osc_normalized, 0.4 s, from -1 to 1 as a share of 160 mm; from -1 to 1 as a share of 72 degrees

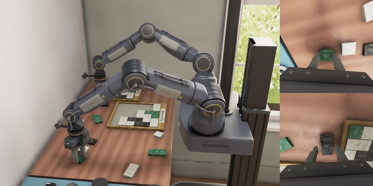R 625 -206 42, 0 0 -100, 14 -99 0, 52. L 604 297 19, -1 0 -100, -35 -94 0, 38. Base. Camera 189 1340 864, 12 -89 -44, -99 -13 -2

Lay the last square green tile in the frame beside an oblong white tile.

[0.000, 0.000, 0.000, 0.000, 0.000, 0.000, 0.06, -0.023, -0.070, 0.197, -0.001, 0.002, -0.040, 0.48, 0.000, 0.000, 0.000]
